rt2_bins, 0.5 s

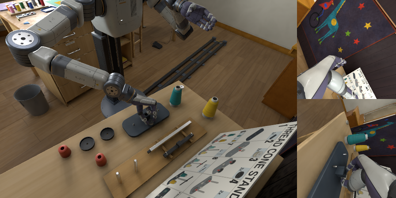R 581 -328 28, 54 -20 -82, 37 93 2, 10, tips 15 28 124, 16 61 125, 6 45 62, -10 43 56, -22 42 50. L 544 23 349, 62 -78 -2, -76 -61 22, 96, tips 15 12 123, 21 -106 124, 4 -106 125, -13 -107 122, -28 -104 102. Base. Camera 837 -660 601, -44 53 -73, 76 65 2

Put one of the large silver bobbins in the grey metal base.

0 128 128 129 128 128 128 217 127 118 130 127 138 130 128 128 128 128 128 128 128 128 128 128 128 128 128 128 128 0 128 128 128 128 128 128 128 128 128 128 128 128 128 128 128 128 128 128
